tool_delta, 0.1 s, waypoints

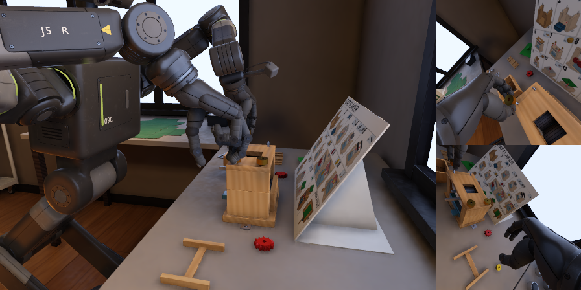R -5 157 471, 1 100 0, 96 -1 29, 40, tips 15 19 124, 24 74 125, 6 74 125, -10 40 66, -21 39 59. L 76 187 791, 0 100 1, -39 1 -92, 19, tips 15 -29 124, 24 -63 125, 6 -63 125, -10 -43 56, -22 -41 51. Base. Camera 377, -1 28 96, 100 2 0

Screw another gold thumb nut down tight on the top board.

R499500500500500500501t500500500i500500500m500500500r500500500l499500500 L500500506500500500486t501489497i499506498m500505498r500500500l500500500 B500500500
